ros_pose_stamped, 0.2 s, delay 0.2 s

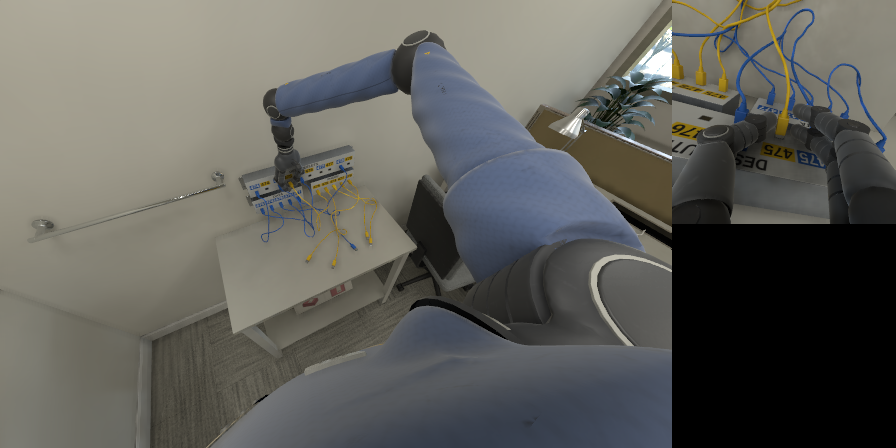R 910 -209 247, 7 2 -100, -22 98 0, 18, tips 0 -21 177, 15 21 178, -15 20 178. Base. Head -27 51. Camera 128 -40 923, 56 -28 -78, -45 -89 0
pose: {position: {x: 0.9096, y: -0.2092, z: 0.2467}, orientation: {x: -0.111, y: 0.993, z: 0.006, w: 0.037}}
gripper: {position: 0.0184}
thumb: {thumb_x: 0.0000, thumb_y: -0.0205, thumb_z: 0.1765}
index: {index_x: 0.0152, index_y: 0.0207, index_z: 0.1784}
middle: {middle_x: -0.0152, middle_y: 0.0200, middle_z: 0.1782}
base: {forward: 0.0000, left: 0.0000, turn_left: 0.000}
head: {pan: -0.470, tilt: 0.889}

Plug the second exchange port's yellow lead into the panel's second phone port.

pose: {position: {x: 0.8910, y: -0.2116, z: 0.2409}, orientation: {x: -0.227, y: 0.970, z: -0.020, w: 0.084}}
gripper: {position: 0.0188}
thumb: {thumb_x: 0.0000, thumb_y: -0.0200, thumb_z: 0.1766}
index: {index_x: 0.0152, index_y: 0.0211, index_z: 0.1784}
middle: {middle_x: -0.0152, middle_y: 0.0209, middle_z: 0.1780}
base: {forward: -0.0002, left: 0.0000, turn_left: 0.000}
